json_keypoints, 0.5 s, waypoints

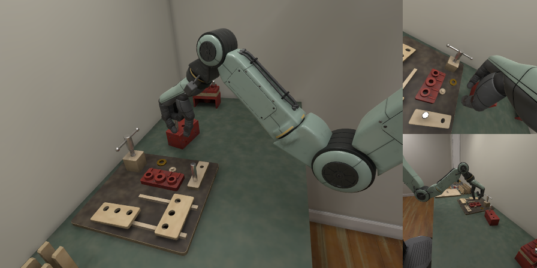R 664 -156 963, 1 0 -100, 97 -23 1, 11, tips 20 34 149, 21 78 150, 8 52 89, -13 49 79. Base. Camera 398 342 1302, 31 -78 -54, -94 -32 -9
{"arm": {"points": [662.7, -156.1, 1083.3, 648.8, -152.7, 963.1, 679.4, -160.0, 963.5], "thumb": [19.5, 34.3, 149.0], "index": [20.7, 77.6, 150.1], "middle": [7.7, 52.2, 89.5], "ring": [-13.4, 48.5, 79.4]}, "base": [0.0, 0.0, 0.000]}

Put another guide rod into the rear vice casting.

{"arm": {"points": [604.2, -83.3, 1055.1, 589.0, -79.4, 935.1, 619.8, -86.7, 935.2], "thumb": [19.4, 34.4, 149.0], "index": [20.5, 77.3, 150.0], "middle": [7.4, 52.4, 88.9], "ring": [-13.3, 48.6, 79.3]}, "base": [-0.1, 0.0, 0.000]}
